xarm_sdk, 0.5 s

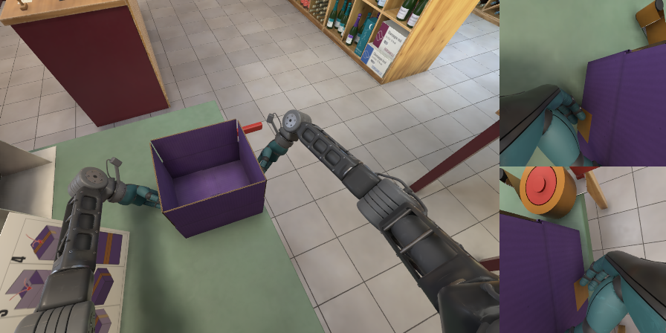R 571 -215 74, -51 80 -31, 48 -4 -88, 68, tips 15 5 124, 22 87 125, 4 89 125, -12 89 121. L 597 94 72, -60 -73 -32, -48 0 88, 71, tips 18 -2 124, 21 -86 125, 4 -88 125, -13 -89 122. Base. Head -25 58. Camera 223 -29 751, 48 -22 -85, -42 -91 0
right.set_servo_cartesian([570.8, -215.5, 73.5, -109.7, -21.4, 39.6])
right.set_gripper_position(604)
right.move_thumb(15.3, 4.6, 124.3)
right.move_index(21.8, 87.2, 125.5)
right.move_middle(3.6, 88.5, 124.8)
right.move_ring(-12.5, 89.1, 121.3)
left.set_servo_cartesian([596.7, 93.7, 71.8, 110.2, -20.6, -46.7])
left.set_gripper_position(626)
left.move_thumb(17.5, -1.7, 124.0)
left.move_index(20.9, -86.4, 125.4)
left.move_middle(3.8, -88.3, 125.3)
left.move_ring(-12.7, -89.2, 121.6)
base.move(0.0, 0.0, 0.0)
head.move(-25.0, 58.1)

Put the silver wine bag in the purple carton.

right.set_servo_cartesian([570.3, -244.1, 101.0, -117.2, -27.0, 48.6])
right.move_thumb(14.7, 4.5, 124.3)
right.move_index(22.4, 88.0, 125.9)
right.move_middle(3.6, 88.7, 124.9)
right.move_ring(-12.5, 89.0, 121.3)
left.set_servo_cartesian([591.9, 117.9, 99.4, 118.0, -27.3, -55.4])
left.set_gripper_position(600)
left.move_thumb(15.4, -5.5, 124.2)
left.move_index(22.4, -88.1, 125.5)
left.move_middle(3.8, -88.4, 125.3)
left.move_ring(-12.7, -89.6, 121.6)
